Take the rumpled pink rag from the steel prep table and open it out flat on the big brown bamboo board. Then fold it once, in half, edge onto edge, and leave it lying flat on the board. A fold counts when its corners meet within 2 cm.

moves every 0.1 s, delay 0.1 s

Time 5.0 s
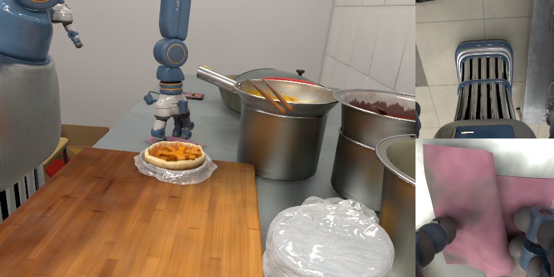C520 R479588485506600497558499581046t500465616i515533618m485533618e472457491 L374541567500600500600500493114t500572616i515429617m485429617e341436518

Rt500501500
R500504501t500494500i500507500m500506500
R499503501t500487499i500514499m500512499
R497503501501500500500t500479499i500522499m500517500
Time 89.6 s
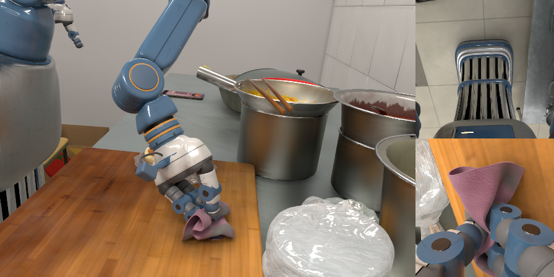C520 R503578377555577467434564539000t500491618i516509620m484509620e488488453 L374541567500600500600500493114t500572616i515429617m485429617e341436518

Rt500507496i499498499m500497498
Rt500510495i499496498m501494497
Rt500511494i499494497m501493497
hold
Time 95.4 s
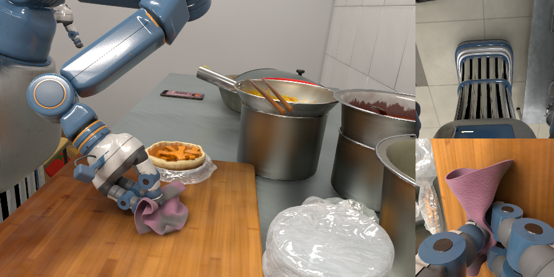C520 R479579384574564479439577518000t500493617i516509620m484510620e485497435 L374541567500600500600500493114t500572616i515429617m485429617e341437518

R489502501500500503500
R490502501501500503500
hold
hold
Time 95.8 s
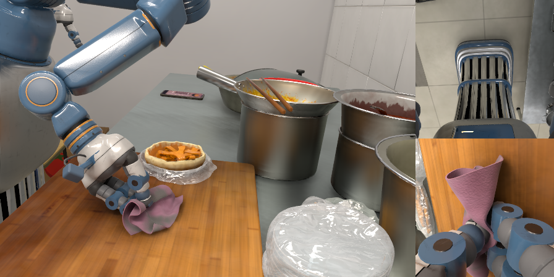C520 R475580384572567480436574518000t500493617i516509620m484510620e485498434 L374541567500600500600500493114t500572616i515429617m485429617e341437518

hold
hold
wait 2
R499499500501500504500t500507495i499495497m501495497
R499499500502500508500t500496500i499502499m501502499e503492510
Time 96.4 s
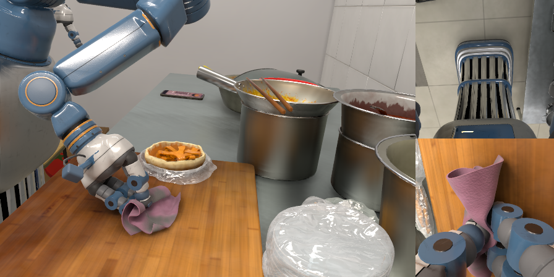C520 R475580384572567480436574518000t500493617i516509620m484510620e485498434 L374541567500600500600500493114t500572616i515429617m485429617e341437518

R499498500503500509500t500486499i499509499m501510499
R499498500503500510500t500483499i499513498m501512498
R498499500503500510500t500483499i499515499m501514497
R498497500502500509500t500490499i499511499m500509498
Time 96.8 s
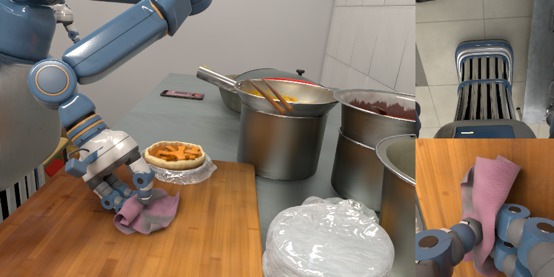C520 R474579384562577483426564521006t500485616i516513619m484514619e486494438 L374541567500600500600500493114t500572616i515429617m485429617e341436518

R495495500502500507500i500506500
R493492501502500505500t500499500
R492490500501500505500
R492489499501500506500
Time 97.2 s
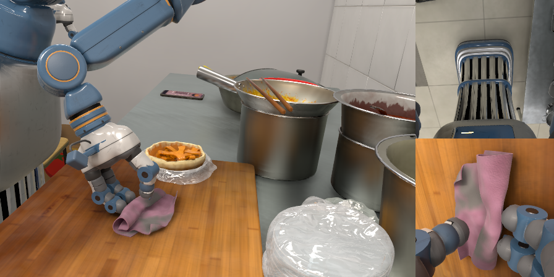C520 R472577384553584485420555523025t500475616i515523618m484522617e486489441 L374541567500600500600500493114t500572616i515429617m485429617e341436518

R496489498501501509500e501489512
R501489495500501512500
R506488493499501515500
R508487491499502516500
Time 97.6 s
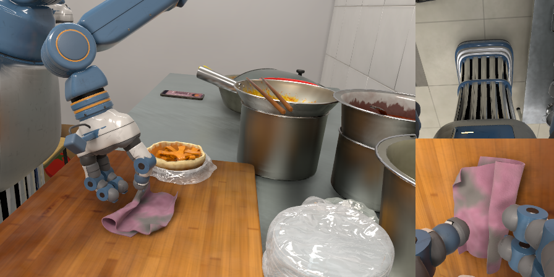C520 R471572383541590486413543524025t500476616i515523618m484523617e487484446 L374541567500600500600500493114t500572616i515429617m485429617e341436518

R509487490498502516500
R509487489498501516500
R509487490498501516500
R509488490498502516500e502506514
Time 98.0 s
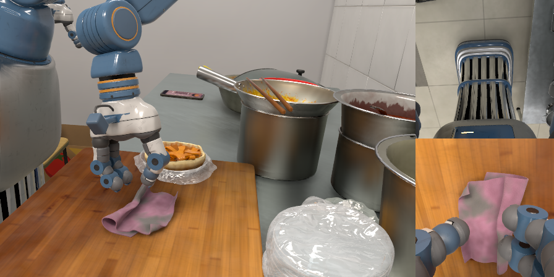C520 R475566379517597483406521525025t500476616i515523618m484523617e487478454 L374541567500600500600500493114t500572616i515429617m485429617e341436518

R508490492499502514500
R506492494499501511500
R503495496499501506500
hold
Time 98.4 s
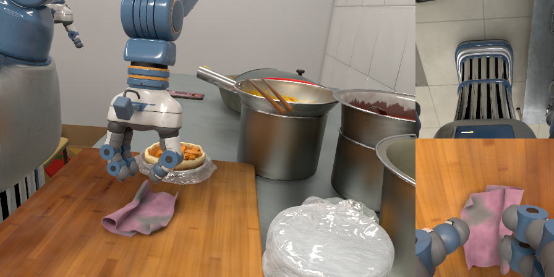C520 R478562375496598480404502527025t500476616i516523618m484523617e487481458 L374541567500600500600500493114t500572616i515429617m485429617e341436518

R499500500500500500500
hold
Rt500503500i500496499m500498500
R499504497503500502500t500505500i500494499m500496500
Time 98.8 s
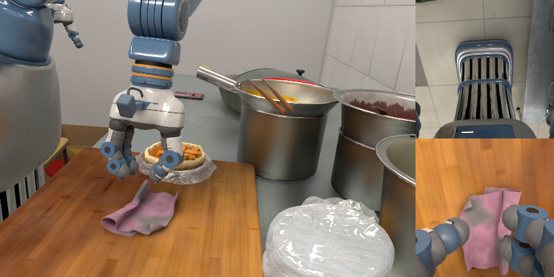C520 R478561375494598480404500527025t500476616i516523618m484523617e488482458 L374541567500600500600500493114t500572616i515429617m485429617e341436518

R496508495506500505500
R494510494508501506500t500505500i500495500m500496500
R494511494508501505500t500505500i500495500m500496500
R495511493507501505500t500505500m500496500
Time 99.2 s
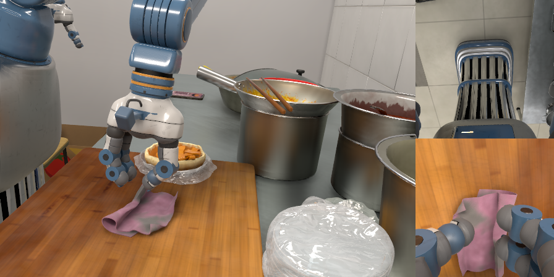C520 R477564373488599487404492528016t500480616i515518617m484520617e488485453 L374541566500600500600500493114t500572616i515429617m485429617e341436518

R495511494507501506500t500505500i500494501m500496500
R495510494508501505500m500495500
R495510494508501505500m500495501
R495509494507500505500t500503499i500497498m500498499
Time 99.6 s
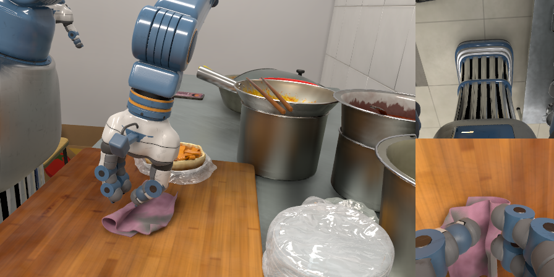C520 R475569371480598499406481528007t500485616i515514619m484516617e487491444 L374541567500600500600500493114t500572616i515429617m485429617e341436518

R496509495506500505500t500501500i500499500m500497501
R498505497
R499502499t500499500m500498501
hold
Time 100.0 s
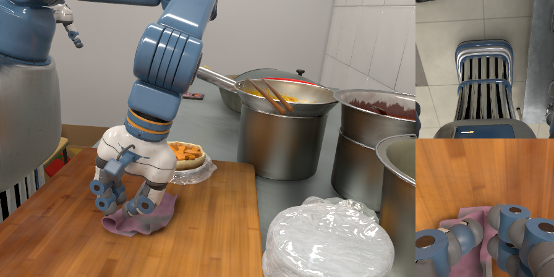C520 R473573368473596507408472526003t500487616i515512618m484513618e486496438 L374541566500600500600500493114t500572616i515429617m485429617e341436518

hold
R500503500502500504500
R501507500503500508500
R501510499503500511500
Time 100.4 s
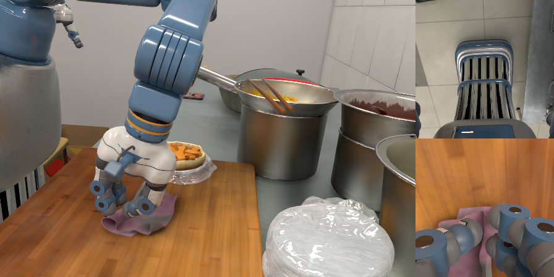C520 R473573368471595508408470526003t500486616i515512619m484512619e486497437 L374541567500600500600500493114t500572616i515429617m485429617e341436518

R501511499503500511500
R500509500502500509500
R500507500501500506500
R500506500
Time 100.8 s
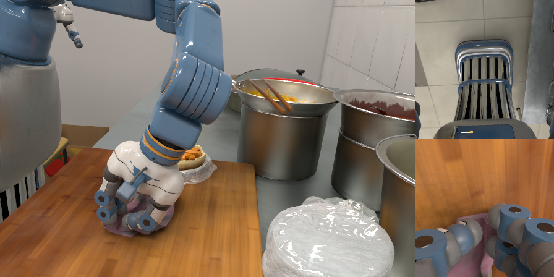C520 R473578368457589512414455524003t500486616i515512619m484511619e485505434 L374541566500600500600500493114t500572616i515429617m485429617e341436518

R500506500
R500505500
R500505500
hold
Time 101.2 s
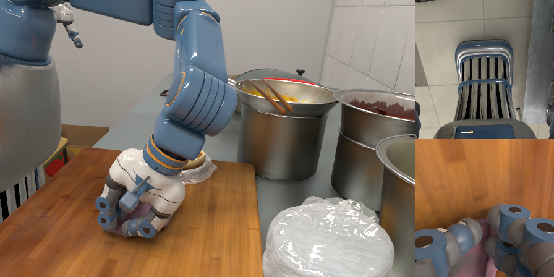C520 R473580368455588512415453524003t500486616i515512619m484511619e484507433 L374541567500600500600500493114t500572616i515429617m485429617e341436518

R500501500
hold
hold
R498501501497500488500t500492501i500507499m500507499e504489508
R495502502494500477500t500485501i500512499m500512499
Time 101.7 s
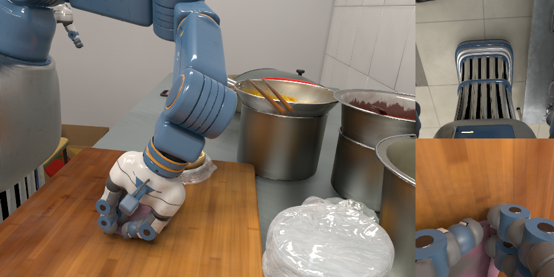C520 R473581368457590512414456524002t500488615i515512619m484511618e484507433 L374541566500600500600500493114t500572616i515429617m485429617e341436518

R494501502494500480500t500478500i500515500m500515500
R496501501496500488500t500478501i500512500m500513500
R498502500498500492500t500481500
R497503501499500494500t500486501
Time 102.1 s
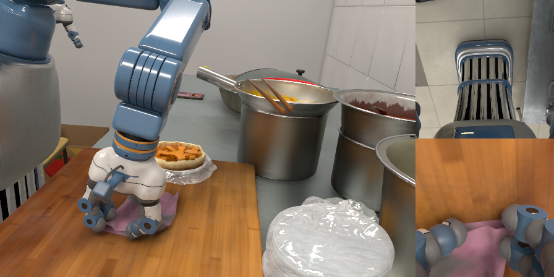C520 R471581369482598505405482527030t500472614i515524618m484524618e486498437 L374541567500600500600500493114t500572616i515429617m485429617e342436518

R497503501499500495500t500489501
R497503501499500495500t500497501i500497499m500497499
R498503501499500496500t500506500i500493498m500493498
R498503501499500497500t500502502i500501500m500501500
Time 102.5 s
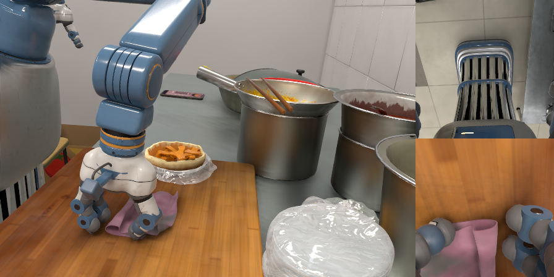C520 R469582369491600502404491527039t500464614i515526617m484526617e486495437 L374541567500600500600500493114t500572616i515429617m485429617e342436518

Rt500502501
R498501500t500502502
R499502500t500503501
hold
